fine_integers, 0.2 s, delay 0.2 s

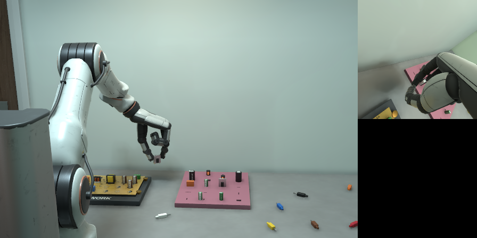R 812 -53 112, -1 -8 -100, 53 -85 6, 6, tips 32 47 177, 30 91 179, 8 57 91, -14 53 83, -30 54 77. Base. Camera -658 -344 593, 96 14 -23, 13 -99 -3
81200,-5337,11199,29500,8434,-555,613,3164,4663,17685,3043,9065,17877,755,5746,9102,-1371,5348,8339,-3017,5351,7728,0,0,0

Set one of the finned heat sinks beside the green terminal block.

78898,3795,10660,30570,2950,-934,0,3199,5005,17596,3060,8812,17798,757,5752,9103,-1424,5362,8347,-2918,5319,7762,4,-9,2
